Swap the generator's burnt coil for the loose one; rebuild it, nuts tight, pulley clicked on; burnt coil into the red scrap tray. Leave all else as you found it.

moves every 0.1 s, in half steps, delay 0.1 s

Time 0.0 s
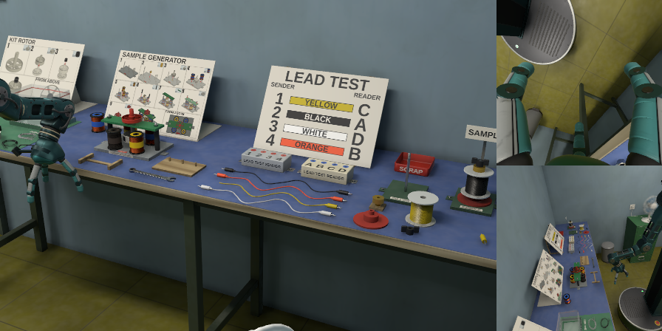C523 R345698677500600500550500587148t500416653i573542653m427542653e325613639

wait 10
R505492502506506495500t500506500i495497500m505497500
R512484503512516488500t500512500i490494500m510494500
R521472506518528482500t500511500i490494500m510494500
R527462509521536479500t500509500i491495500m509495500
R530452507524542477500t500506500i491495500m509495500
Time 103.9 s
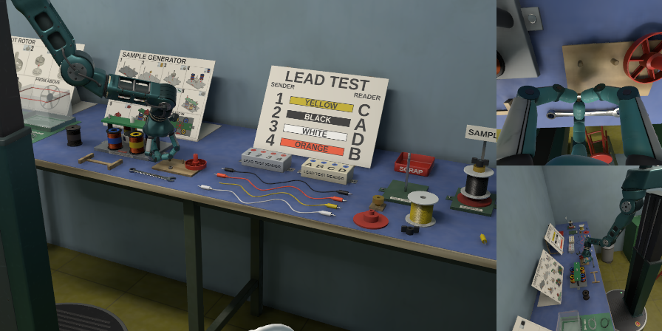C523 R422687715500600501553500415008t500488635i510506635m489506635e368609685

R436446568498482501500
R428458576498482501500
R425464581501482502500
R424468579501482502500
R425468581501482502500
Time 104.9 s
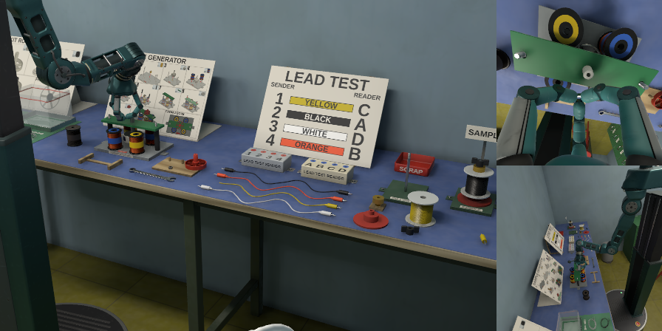C523 R386666753500600499577500436008t500488635i510506635m489506635e353612696

R433484573502484501500
R449502554501486502500
R467518536501490502500
R484524517
R495520505
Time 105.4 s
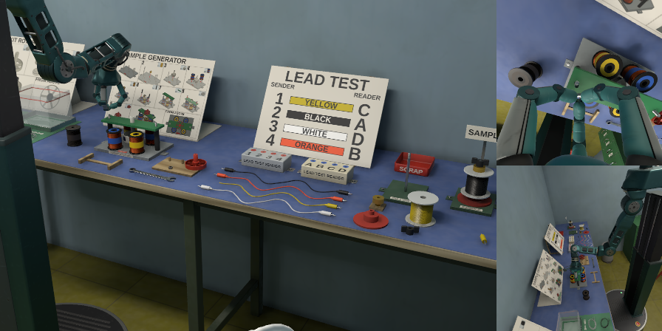C523 R372666768500600499584500446008t500488635i510506635m489506635e352610703

R499512498
hold
hold
hold
hold
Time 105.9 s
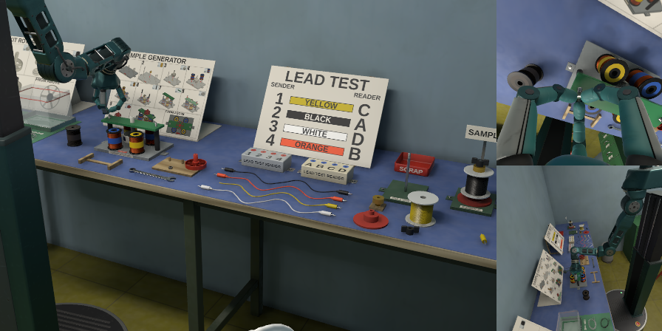C523 R372668768500600500584500446008t500488635i510506635m489506635e352610702

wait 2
R501508502
R502516501
R502520501
R500518500
R500512500
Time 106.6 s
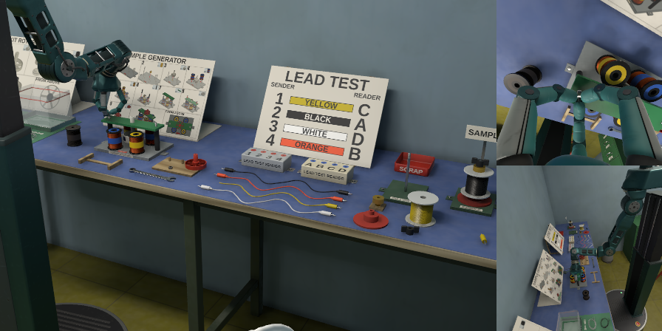C523 R372671768500600500584500446008t500488635i510506635m489506635e353610703

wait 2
Rt500507496i490494492m510495493
Rt500502499i496498498m504498498
Rt500499500i501500500m499500500
Rt500498500
Rt500498500i502501500m498501500
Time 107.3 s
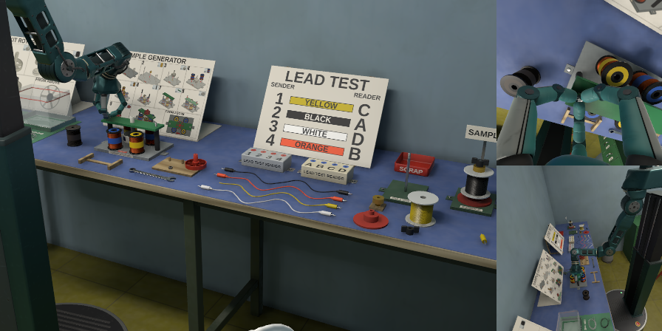C523 R372672768500600500584500446011t500486635i512507636m488507636e352610703

Rt500497500i502501500m498501500
Rt500497500i503502500m497502500
hold
Rt500498500i503501500
Rt500499501m499501501
R501500502t500499501i501501501
R499502513
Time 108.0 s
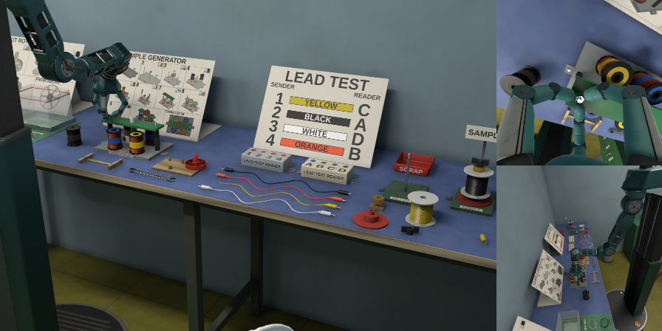C523 R372672768500600500584500446019t500482636i515509636m485509636e353610703

R498502521
R484502517
R472500506m501499499
R480502487
R500500469m502499499
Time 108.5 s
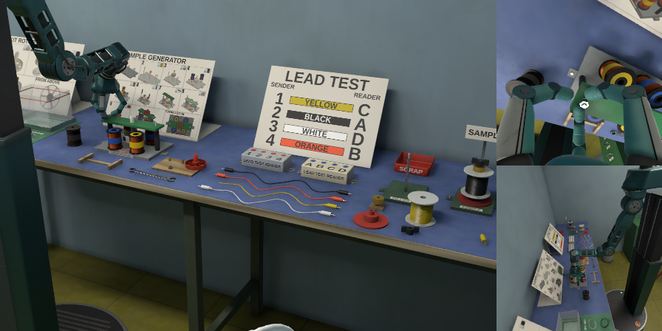C523 R369672770500600500584500446021t500482636i516509637m483510637e351610703

R516500460
R523500463
R526502482i497498498
R527500513
R524500535
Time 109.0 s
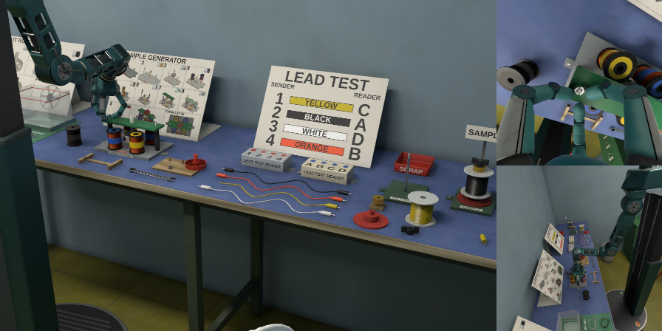C523 R373673764499600500584501446021t500481637i517510637m484509636e352611701

R521498544
R504500536
R478502517
R461500502
R453498495
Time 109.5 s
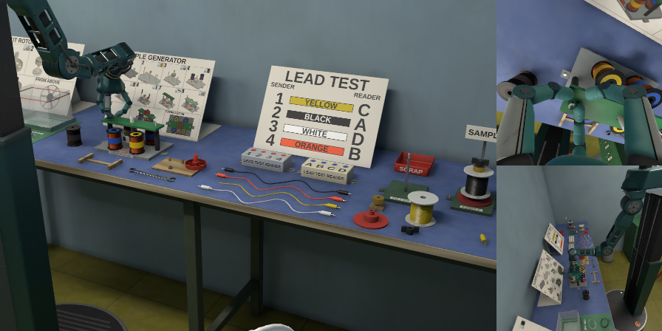C523 R374673771500600499584500446023t500481636i516509636m481511638e353609705

R467498484
R494500472m503498498
R518502466
R527504461m501500500
R530502479m499500500
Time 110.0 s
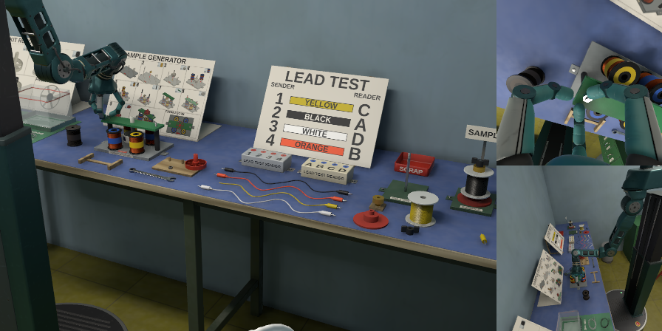C523 R371672766500600500584500446022t500481636i519511638m484509636e351611699

R527498509i497498499
R522498533i499499499
R519500547
R504500538i501500500
R481502520
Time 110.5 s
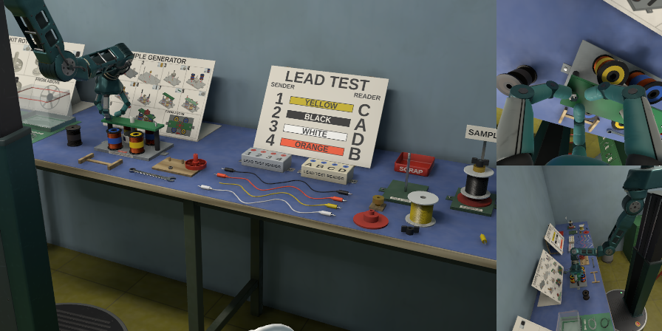C523 R375673770500600500584500446021t500481637i516509636m484509636e355609706

R463500502
R453498494
R466498483m505497498
R492500473
R517502464m501499500
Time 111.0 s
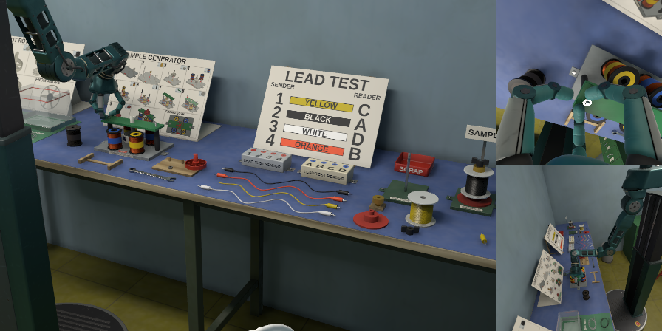C523 R368672769500600501584500446022t500482636i517510637m483510636e351611702

R529504461i498499499
R531502479i496498498
R527498509i496498498
R522498533i499499500
R519500547
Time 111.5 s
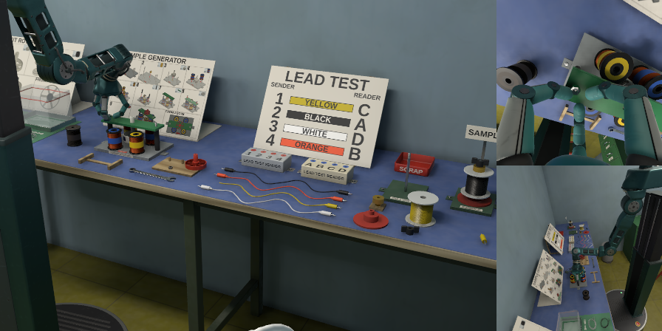C523 R374673765499600500584501446022t500479638i516509636m484509636e353610703

R504500538
R480502518
R463500502
R453498495502500499500
R465498485m505497498
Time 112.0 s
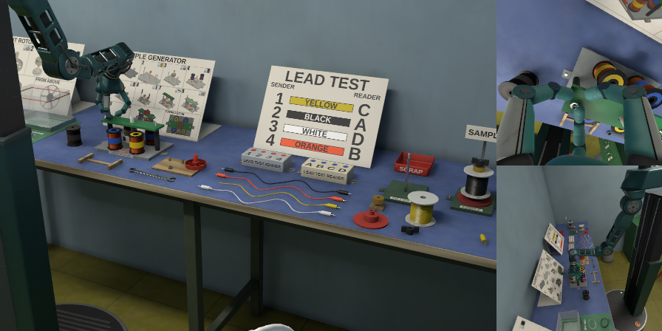C523 R372673770499600500584501446023t500481636i516509636m480511638e352610704

R492500473
R517502464m501499499
R528504459
R529502477i496498498m499500500
R527498509i497498498
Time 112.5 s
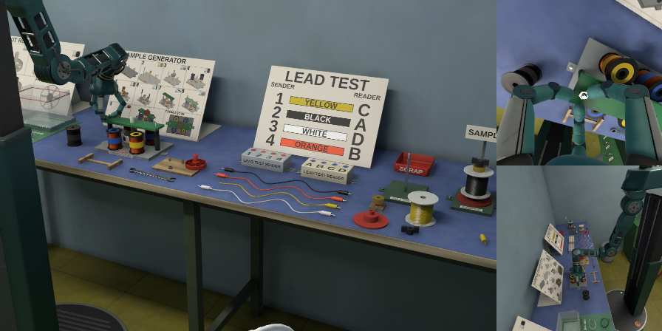C523 R372673764500600500584500446021t500482636i517510637m484509636e351611699

R522498533i499500499
R519500545
R504502538
R481502520
R461500502
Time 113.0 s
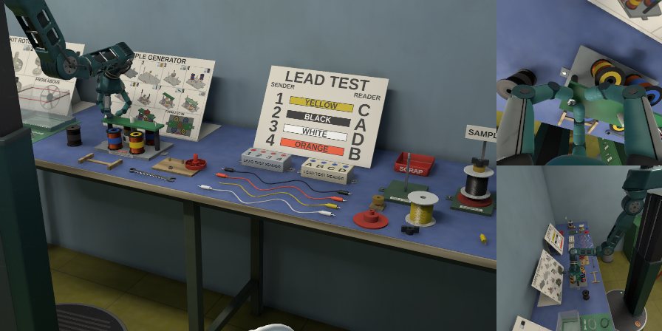C523 R375673771500600500584499446022t500481636i516509636m482510637e354609705

R453498495
R466500483m505497498
R492500473
R515502465m501499500
R530504458
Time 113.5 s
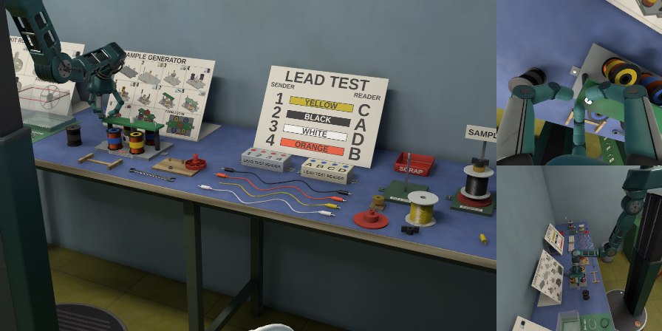C523 R369672769501600501584500446022t500482636i519511637m484509636e351611700

R532504474
R529498507i496498499
R522498533i499499500
R519500547
R505500540
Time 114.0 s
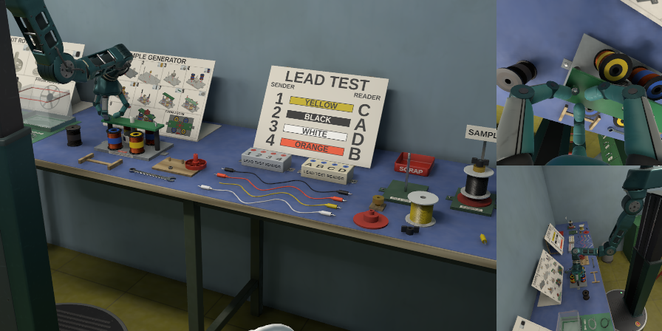C523 R374672767500600501584500446022t500478638i516509636m484509637e354609704

R481502520
R461500502
R452498493
R464500483m505497498
R491500474m503498498
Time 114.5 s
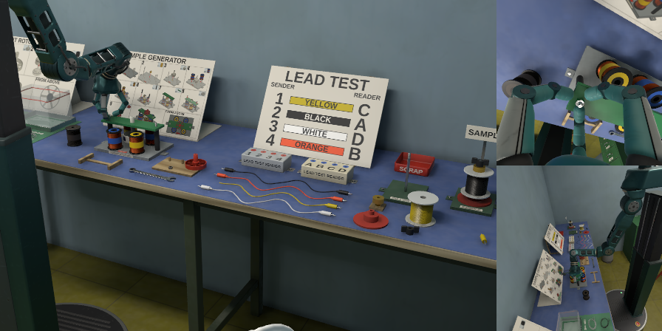C523 R369672770500600500584500446021t500481636i516509636m483510637e351610703

R516502467
R530504458m499500500
R532504474
R529498507i497498498
R522498533i499500499
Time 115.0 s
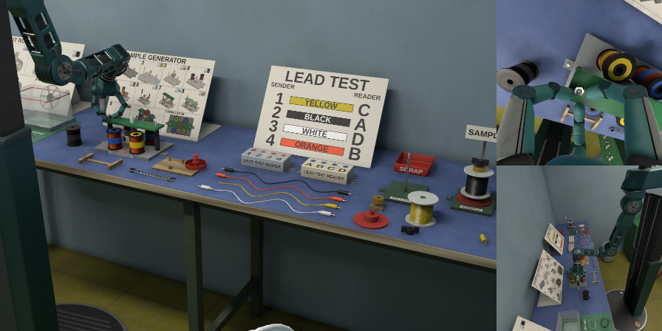C523 R373673764499600500584501446022t500480637i516509637m484509636e352611701

R522500548
R506500544
R485502521i500500501
R479500493
R481498476m503498499
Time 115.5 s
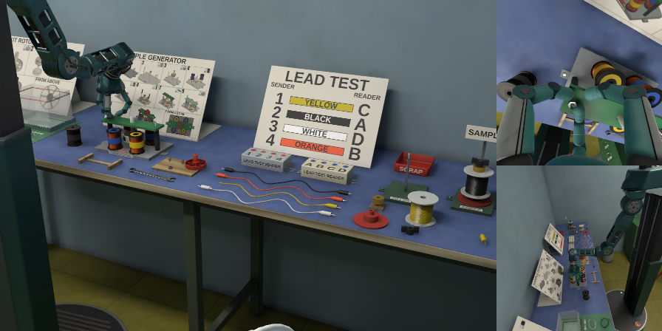C523 R375673771500600500584500446023t500481636i516509636m481511637e354609705

R484498480
hold
hold
Rm499500500
hold
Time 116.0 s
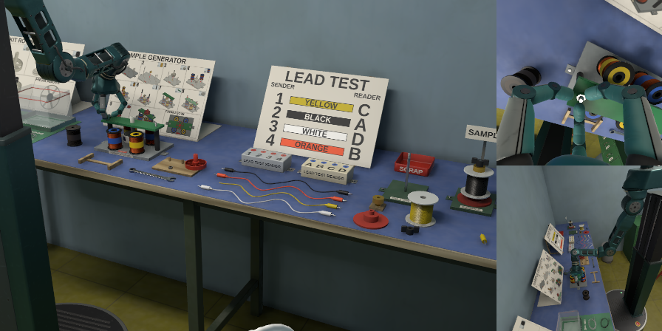C523 R372673768500600500584500446020t500482636i516509637m484509636e352610702

hold
hold
hold
hold
R500502500
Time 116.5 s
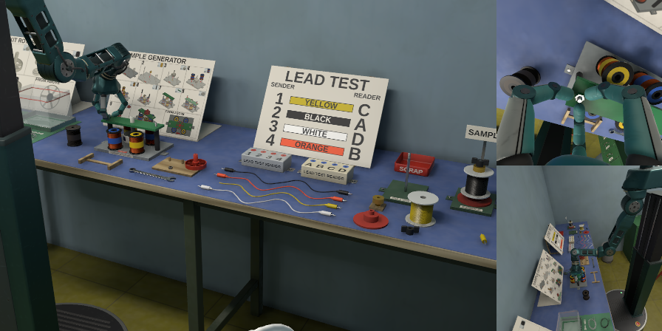C523 R372672768500600500584500446021t500482636i516509637m483510636e352610702

hold
hold
hold
R499498513
R498500523
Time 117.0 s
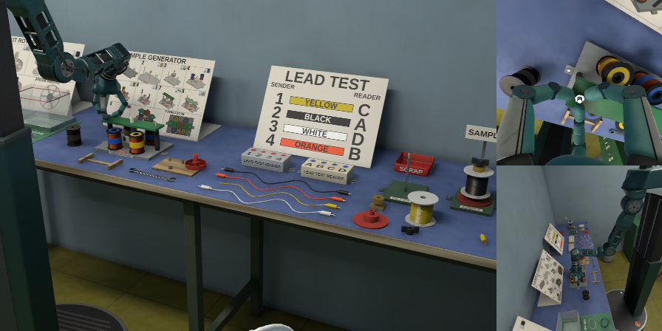C523 R372673768500600500584500446021t500482636i516509637m483510636e352610703

R484500519
R472500504
R479500485m504498499
R500500469
R516500462
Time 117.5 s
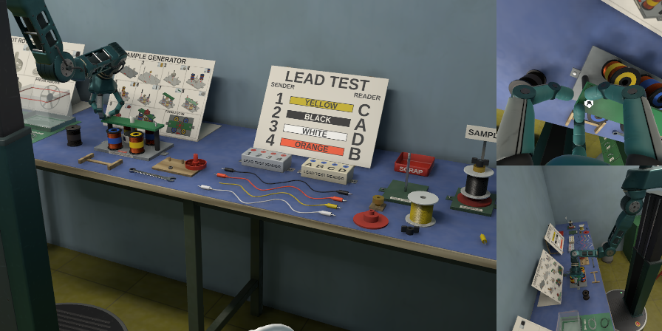C523 R368672769500600501584500446021t500482636i516509637m483510637e350611701

R526502458
R527502478i497498497
R527500509i497498497m499500500
R526500534i499500499
R521500544
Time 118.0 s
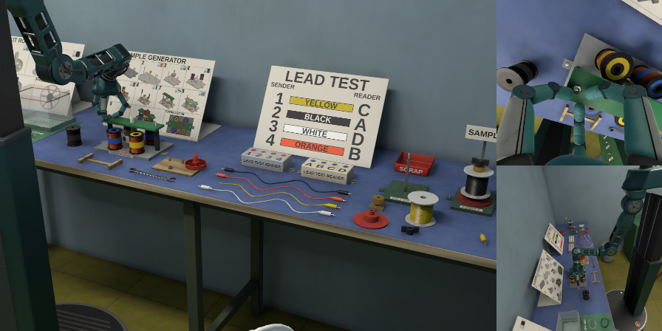C523 R373673765499600500584501446022t500479638i516509636m484509637e353610702

R502500537
R478502517
R461500502
R448500494m503498499
R465498485m505497498
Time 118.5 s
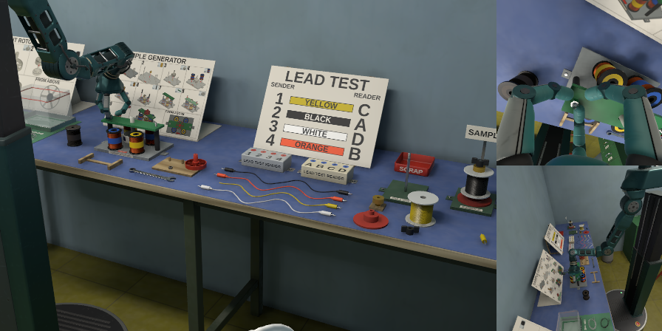C523 R372673770500600500584500446023t500481636i516509636m480511638e352610704

R492500473
R517502464m501499499
R530504458
R530504475m499500500
R527498507i496498499
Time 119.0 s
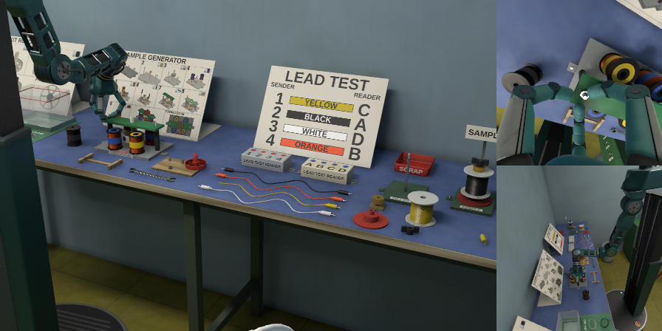C523 R372673764500600500584500446021t500482636i518510637m484509636e351611699

R522498533i499499500
R521500546
R505500540
R479502520
R461500502
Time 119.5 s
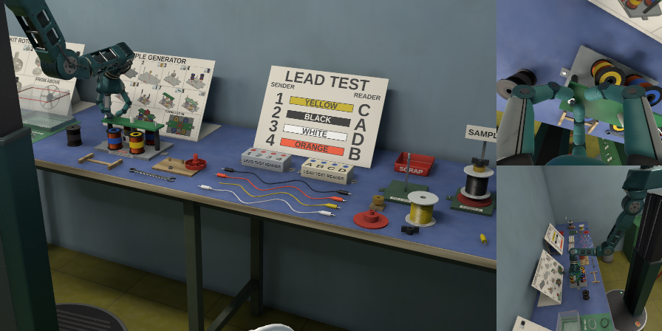C523 R375673771501600500584499446022t500481636i516509636m482510637e354609705

R448500494
R458502483m506497498
R489500474
R517502464m501499500
R532504460
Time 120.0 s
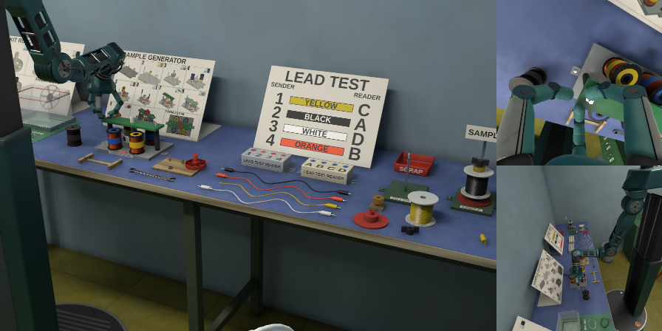C523 R368672769501600502584500446021t500482636i517510638m484509636e350611701

R539504468
R534500495i497498498
R526496526
R520500542
R504502543i501500500
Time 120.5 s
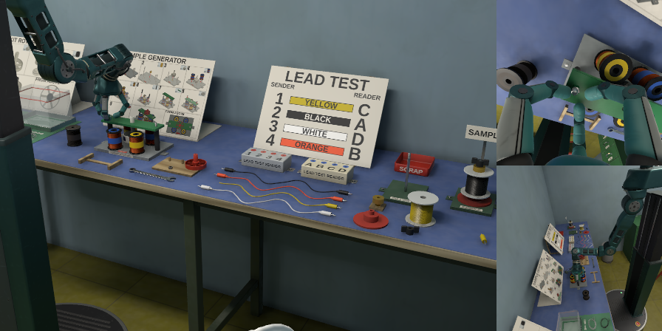C523 R374672767500600501584501446022t500478638i516509636m484509637e354609704

R479504522t500503498
R462498506t500501499
R453498495t500499500m504498498
R464500483t500499501m506497497
R491502474
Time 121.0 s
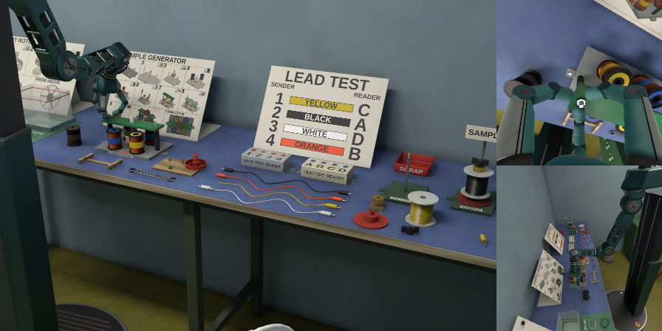C523 R369672770500600500584500446022t500481636i516510636m483510637e351611703

R516502467m501500499
R532504460m499500500
R541504468i498499500
R549502480
R546500494i502501501
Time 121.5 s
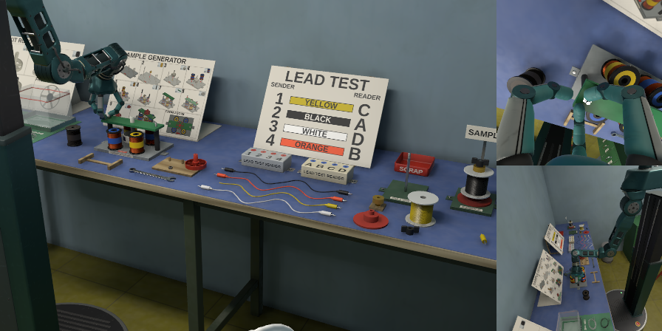C523 R372673768501600499585499447020t500481637i515509636m484509636e352611701

R525496524
R497502532t500505498
R473506524t500507497
R473504501t500502499
R478504481m502499500
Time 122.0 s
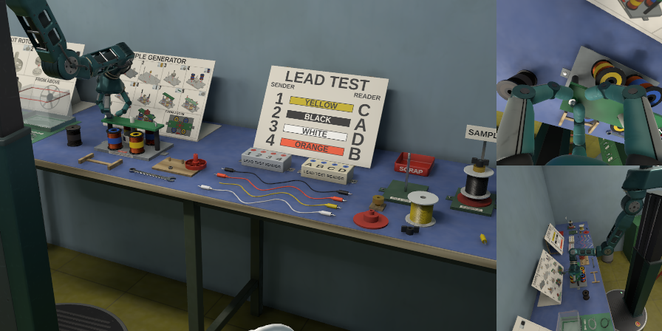C523 R375672771501600500584499445023t500482637i516509637m481511637e354609705

R478504479t500499500m503498500
hold
R496500499
R504502501
Rt500505500i496498500m505497500
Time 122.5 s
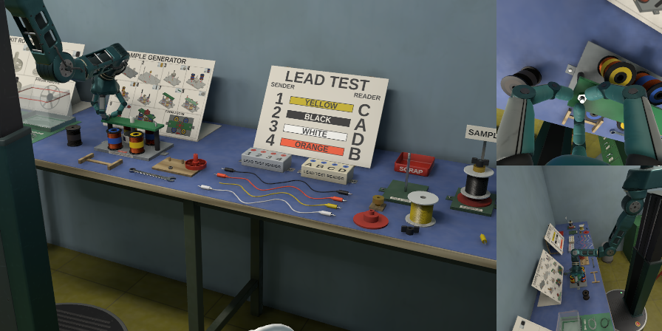C523 R371673768500600500584500446021t500481637i516509636m484509637e352610702

hold
Rt500505500i496497500
Rt500504500i496497500m500500499
Rt500504500i496497500
Rt500504500i500500499m499500500
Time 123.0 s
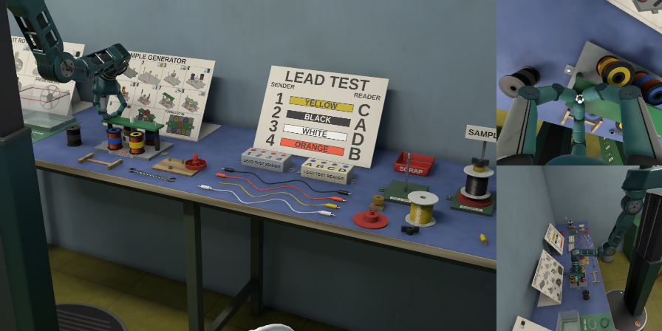C523 R372673768500600500584500446010t500488637i512507637m488507636e352610702

Rt500503497i494497495m505497497
Rt500509492i485492487m514492489
Rt500514487i478488480m521488481
Rt500515488m521488481
R500500500500512500500t500516486i476486477m523487478
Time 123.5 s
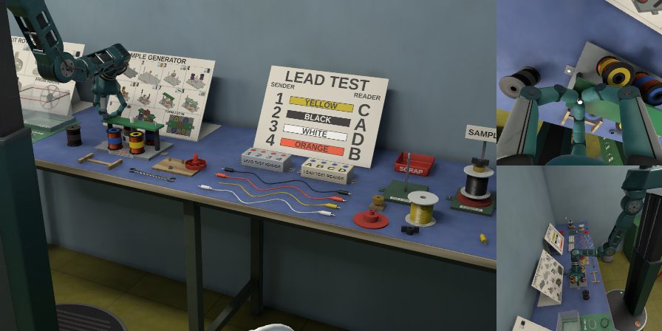C523 R372673768500600500584500446008t500489636i512507636m488507636e352610702

R500500500500532500500t500517485i475486476m524486477
R500500500500546500500i475486475
R500500500500552500500m524486476
R500502500500554500500
R499502498500554500500
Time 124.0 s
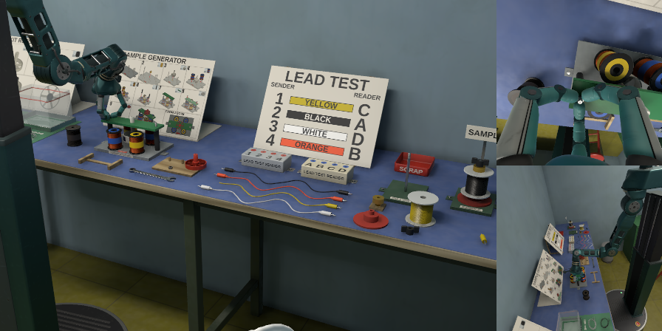C523 R372673768500600500563500422008t500489636i512507637m488507636e349612697

R499500498500554500500
R499500498500554500500
R499502498500554500500
R499502498502556499500
R499502498502544499500
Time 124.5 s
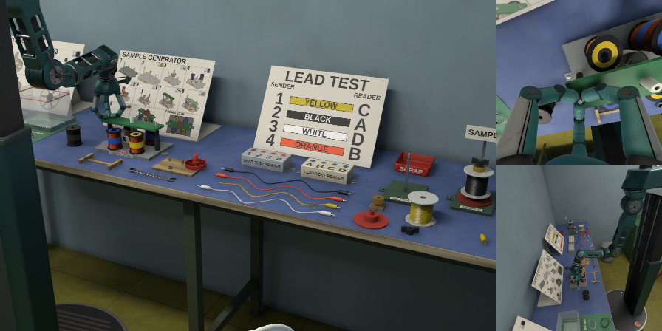C523 R372673768500600500521500402009t500489636i512507637m488507636e344614692

R499502498500524500500
hold
hold
R498500499t500514489i480488482m520489483
R498498499t500505496i492495495m508496495
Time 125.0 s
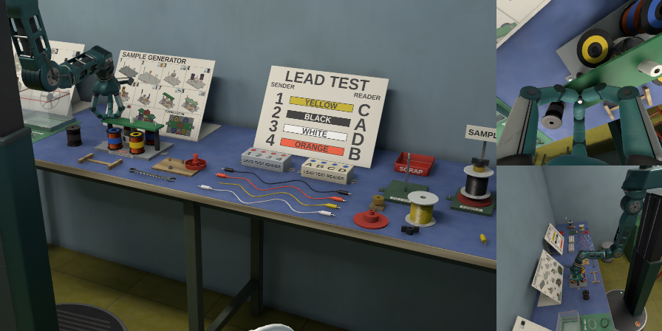C523 R372673768500600500506500400009t500489637i512507637m488507636e344614691

R499496498t500499500i500500501m499500500
R499494498t500498500i501501500
R498492499t500498500i502501500m498501500
R498492501t500497500i503502499m497502500
R500488500t500494500i504502499m495503500
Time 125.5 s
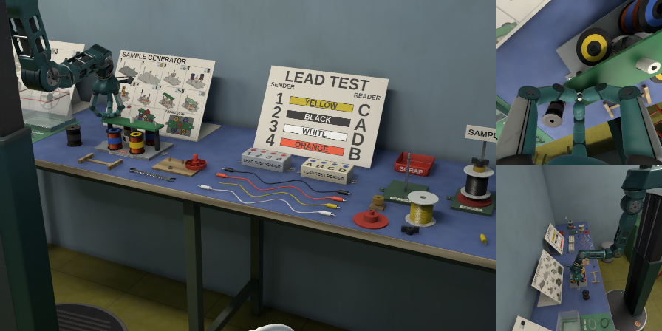C523 R372671768500600500506500400013t500486637i513508637m487508637e344614691

R502484501m497502500
R502482499
R500482500
R500488500
hold
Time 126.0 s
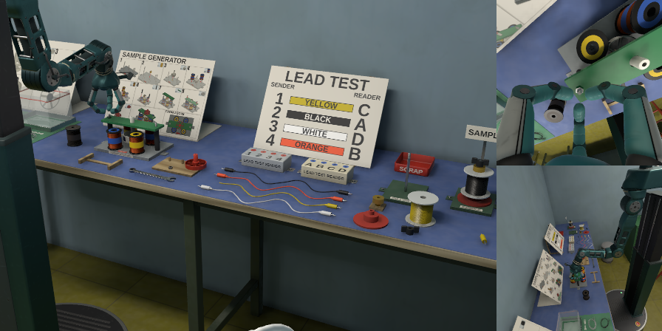C523 R372667768500600500506500400021t500481637i516509637m484509637e344614691

hold
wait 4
R502500499
hold
hold
hold
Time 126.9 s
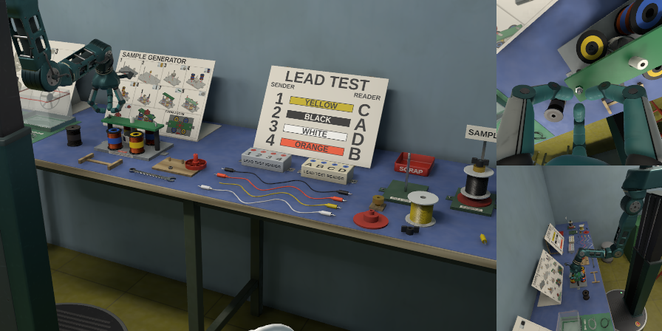C523 R372667768500600500506500400021t500481637i516509637m484509637e344614691

R511484489500502500500
R526472474500506500500
R549478451500510500500
R567496434500510500500
R576510423500512500500
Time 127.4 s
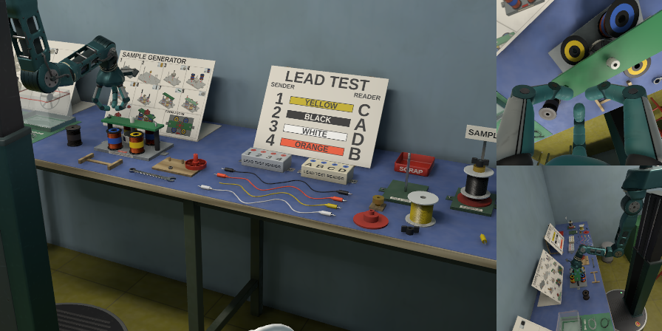C523 R381664759500600500500500400021t500481637i516509637m484509637e344615687

R579516420498512501500
R579518420498514501500
R580518422499514498500
R579518420499512498500
R579518420498512499500
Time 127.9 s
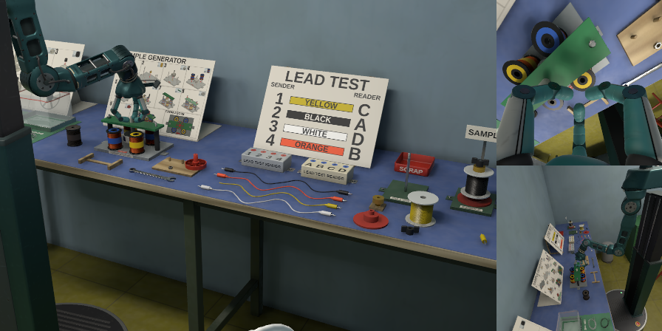C523 R401668738500600501489501401021t500481637i516509637m484509637e345615683

R580518422498514499500
R580520422498514499500
R580522422500512500500
R578528422500512500500
R571540428499512498500
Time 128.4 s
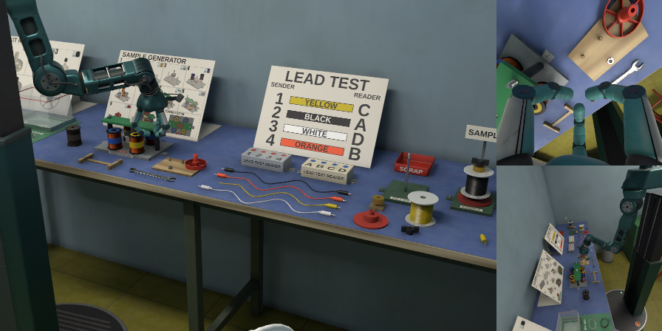C523 R422674718499600501477501403021t500481637i516509637m484509637e355613682

R563552437498512499500
R543558455498510499500
R524556475499508498500
R508542492
R502526499499502498500
